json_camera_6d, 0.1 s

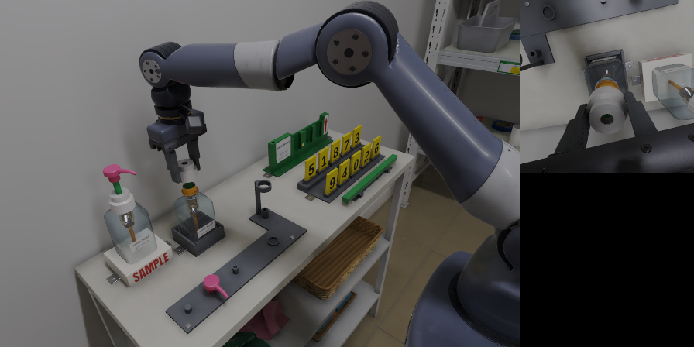R -158 -6 748, 5 84 54, -60 46 -66, 44. Base. Camera 1400, -4 -84 -54
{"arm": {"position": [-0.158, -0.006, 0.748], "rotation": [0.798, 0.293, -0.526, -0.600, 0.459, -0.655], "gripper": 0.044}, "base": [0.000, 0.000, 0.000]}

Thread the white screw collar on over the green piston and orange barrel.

{"arm": {"position": [-0.159, -0.004, 0.750], "rotation": [0.798, 0.292, -0.527, -0.600, 0.459, -0.655], "gripper": 0.035}, "base": [0.000, 0.000, 0.000]}
